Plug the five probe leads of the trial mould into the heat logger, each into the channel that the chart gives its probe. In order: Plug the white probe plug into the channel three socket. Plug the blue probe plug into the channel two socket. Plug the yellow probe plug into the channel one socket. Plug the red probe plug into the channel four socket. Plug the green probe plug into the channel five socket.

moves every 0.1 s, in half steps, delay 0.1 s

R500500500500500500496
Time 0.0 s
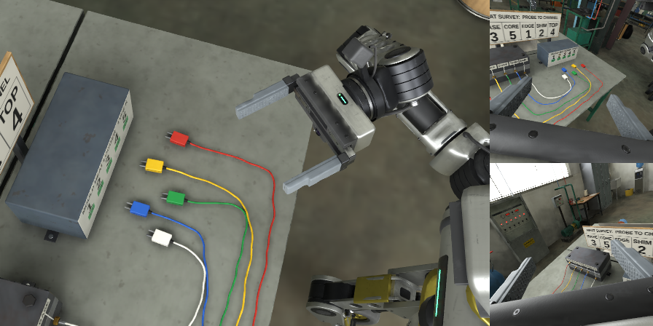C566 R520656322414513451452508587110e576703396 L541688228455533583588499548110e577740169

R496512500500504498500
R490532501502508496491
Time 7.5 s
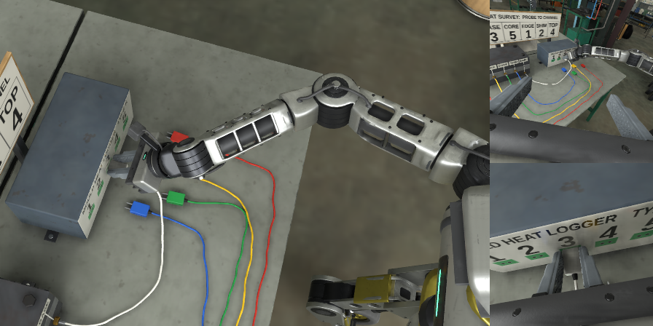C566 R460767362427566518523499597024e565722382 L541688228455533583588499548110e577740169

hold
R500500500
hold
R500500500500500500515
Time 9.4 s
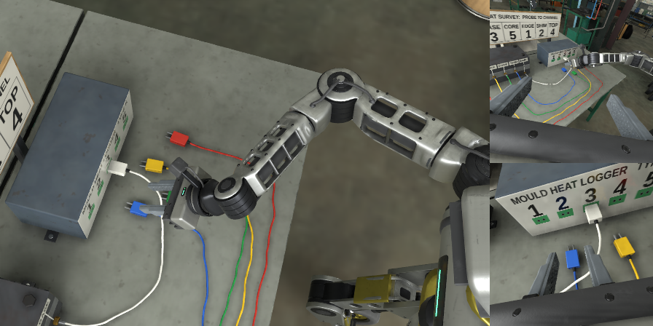C566 R479763344426564520526500597039e568722386 L541688228455533583588499548110e577740169

hold
R490516499
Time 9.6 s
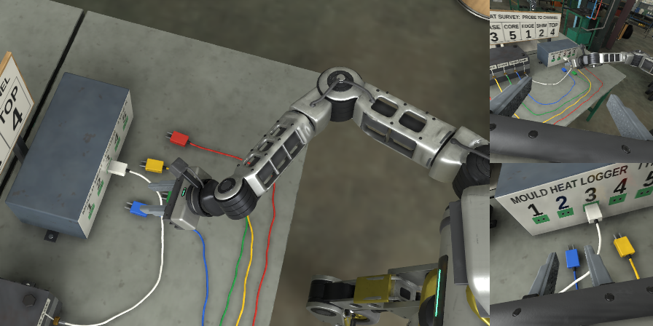C566 R479763344426564520526500597039e568722386 L541688228455533583588499548110e577740169

R482536500500502500500
R476554500
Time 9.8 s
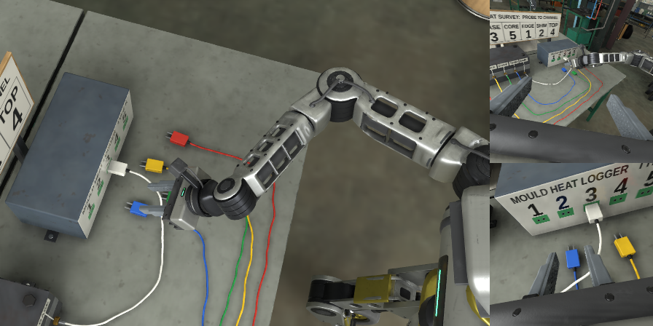C566 R477765344426565520526500597039e567724384 L541688228455533583588499548110e577740169

R474562502
R480554502
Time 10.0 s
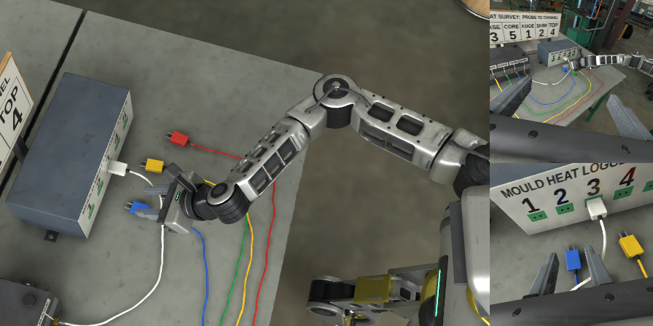C566 R474773344427565521527500596039e566727381 L541688228455533583588499548110e577740169

R490538501
R498518500
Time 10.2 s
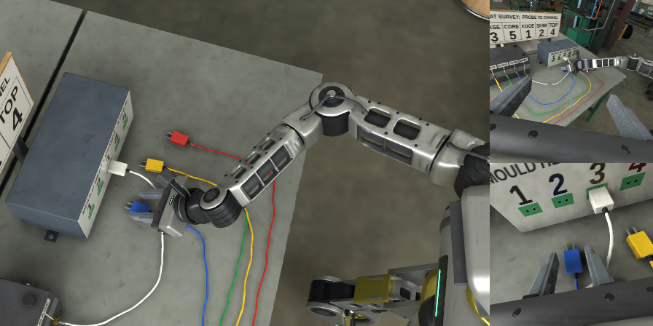C566 R472777344426565521527500596039e566729380 L541688228455533583588499548110e577740169

R500504500
hold
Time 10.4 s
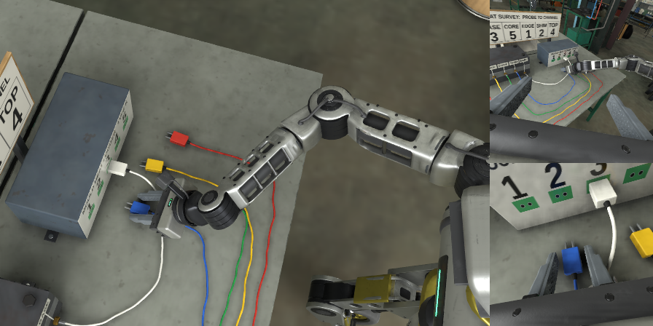C566 R472778344426565521527500596039e566729380 L541688228455533583588499548110e577740169

R500500500500500500461
hold
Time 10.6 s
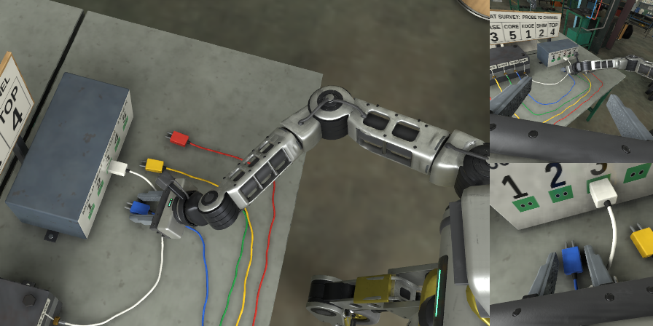C566 R472778344426565521527500596030e566729380 L541688228455533583588499548110e577740169

hold
hold
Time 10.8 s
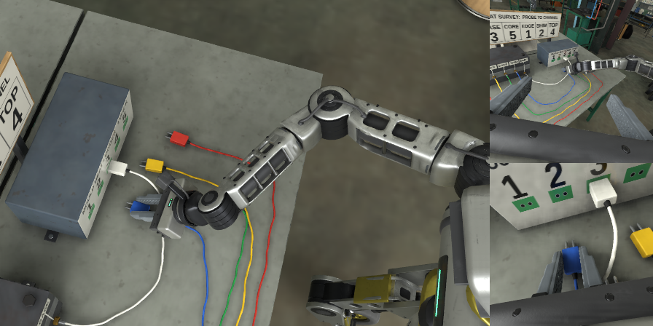C566 R472778344426565521527500596024e566729380 L541688228455533583588499548110e577740169

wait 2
R496484500
R490468503
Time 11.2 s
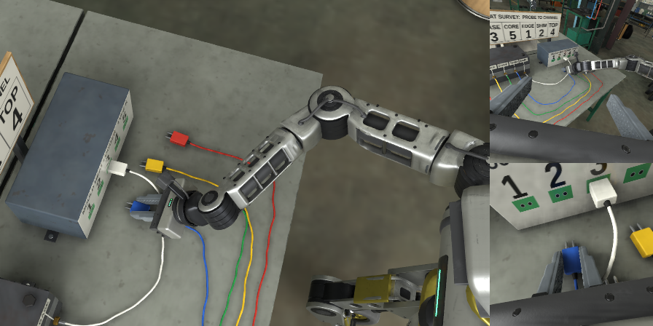C566 R472777344426565521527500596024e566729380 L541688228455533583588499548110e577740169

R485458507
R483460512500496500500
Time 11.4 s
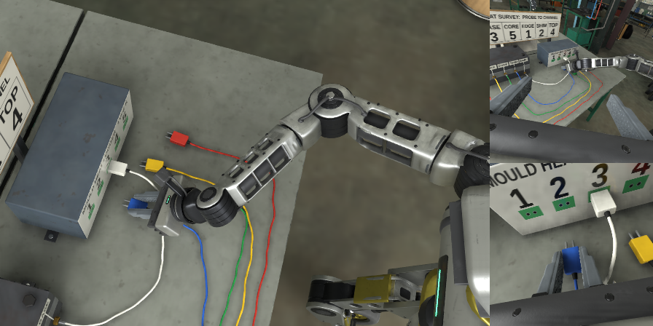C566 R470773345426565521527500596024e565727380 L541688228455533583588499548110e577740169

R475466514500494500500
R469476517500494500500
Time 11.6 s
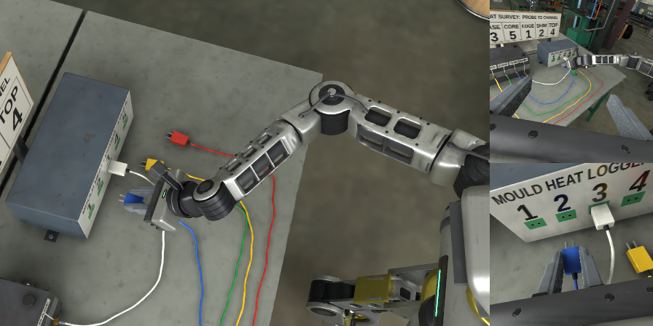C566 R468769346426565519524500597024e565725381 L541688228455533583588499548110e577740169

R467488513
R471496509
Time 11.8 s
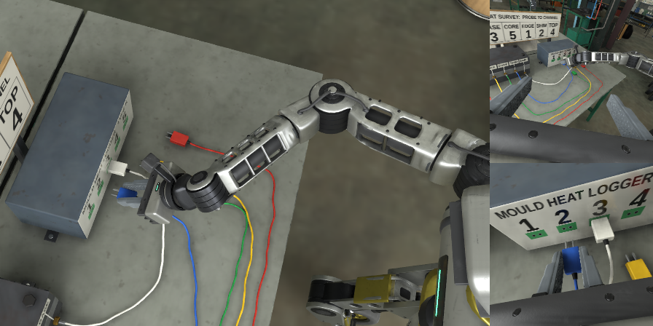C566 R464767348426565518523500597024e564724379 L541688228455533583588499548110e577740169

R482500504
hold
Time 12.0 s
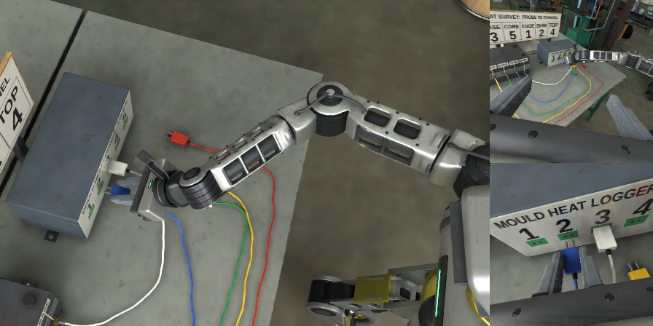C566 R462767349426565518523500597024e563724378 L541688228455533583588499548110e577740169

hold
hold
hold
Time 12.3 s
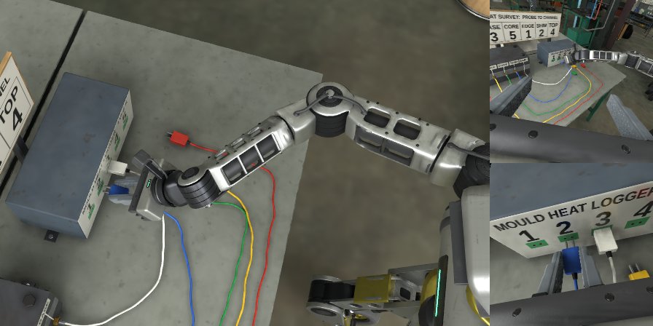C566 R462767349426564518523500597024e563724378 L541688228455533583588499548110e577740169

R496502500
R492502501
R490502501
